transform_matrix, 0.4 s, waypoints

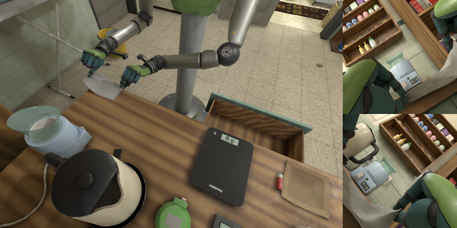R 531 -329 901, 90 -5 -44, 43 35 83, 0, tips 13 40 125, 16 52 126, 6 45 63, -10 43 56, -22 41 51. L 514 -181 869, 82 -30 -48, -46 15 -88, 0, tips 16 -41 123, 16 -55 125, 7 -45 63, -10 -43 56, -22 -42 51. Camera 911 172 1388, -53 -16 -83, -33 94 2
right matrix: -0.115 0.430 0.896 0.531 0.937 0.346 -0.046 -0.329 -0.330 0.834 -0.442 0.901; gripper: 0.000; thumb: 0.013 0.040 0.125; index: 0.016 0.052 0.126; middle: 0.006 0.045 0.063; ring: -0.010 0.043 0.056; little: -0.022 0.041 0.051
left matrix: -0.333 -0.457 0.825 0.514 -0.943 0.149 -0.298 -0.181 0.013 -0.877 -0.480 0.869; gripper: 0.000; thumb: 0.016 -0.041 0.123; index: 0.016 -0.055 0.125; middle: 0.007 -0.045 0.063; ring: -0.010 -0.043 0.056; little: -0.022 -0.042 0.051

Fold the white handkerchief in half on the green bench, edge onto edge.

right matrix: -0.115 0.427 0.897 0.531 0.933 0.356 -0.050 -0.328 -0.341 0.831 -0.440 0.903; thumb: 0.016 0.054 0.120; index: 0.018 0.039 0.121; ring: -0.011 0.042 0.056; little: -0.021 0.041 0.051
left matrix: -0.334 -0.458 0.824 0.514 -0.943 0.150 -0.298 -0.180 0.013 -0.876 -0.482 0.869; thumb: 0.016 -0.043 0.122; index: 0.017 -0.051 0.123; middle: 0.007 -0.045 0.065; ring: -0.010 -0.042 0.058
